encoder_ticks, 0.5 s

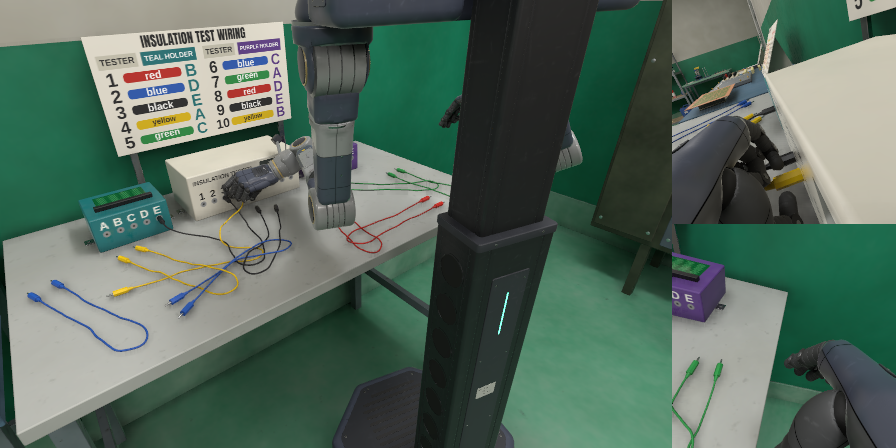R joints 80 35 -51 99 63 -89 -8, 444 -337 154, -4 40 -91, 100 9 0, 96, tips 15 -12 123, 21 106 124, 4 106 125, -13 107 122, -28 104 102. L joints -7 15 -1 75 -65 -93 116, 478 360 36, 28 47 -84, 26 -88 -40, 12, tips 17 -27 106, 17 -66 107, 7 -43 71, -10 -40 61, -22 -40 55. Torso joints 663. Base. Camera -575 468 532, 81 -31 -50, -38 -93 -3
2958,2444,1466,3172,2765,1038,1962,96,15,-12,123,21,106,124,4,106,125,-13,107,122,-28,104,102,1971,2216,2035,2905,1314,987,3365,12,17,-27,106,17,-66,107,7,-43,71,-10,-40,61,-22,-40,55,663,0,0,2048

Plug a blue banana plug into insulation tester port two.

2959,2443,1466,3173,2765,1037,1962,96,15,-12,123,21,106,124,4,106,125,-13,107,122,-28,104,102,1956,2174,2042,3079,1368,917,3287,12,17,-28,106,17,-66,107,6,-44,74,-10,-40,66,-22,-40,59,663,0,0,2048
